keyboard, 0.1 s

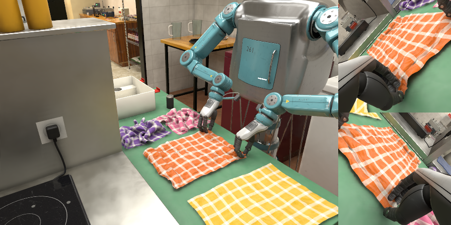R 157 586 1022, 0 100 -1, -76 -1 -65, 15, tips 15 32 124, 21 61 126, 4 61 125. L 270 587 836, -1 100 -1, 93 1 36, 4, tips 16 -40 122, 21 -59 124, 4 -59 124. Base. Camera 601, -1 44 90, 100 3 0

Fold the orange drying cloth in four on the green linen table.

R> d6 w3 e1 x1 L> d5 w1 thumb 0 2 0 index 0 -1 0
